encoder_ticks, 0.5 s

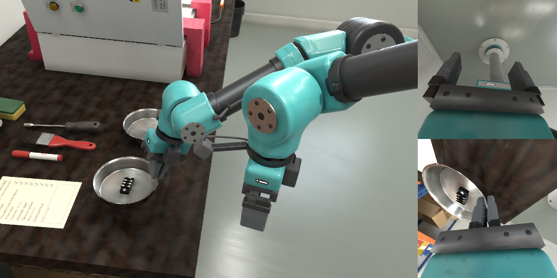R joints -21 71 57 -16 42 78, 825 67 109, 26 24 -94, -70 -62 -35, 6. L joints -13 25 110 -25 52 29, 566 224 285, 0 0 -100, 0 -100 0, 94. Camera 544 666 772, 19 -74 -65, -95 -30 6
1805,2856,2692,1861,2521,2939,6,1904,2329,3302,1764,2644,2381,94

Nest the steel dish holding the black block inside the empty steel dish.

1875,2816,2738,1792,2488,3079,0,1904,2329,3302,1764,2644,2381,94
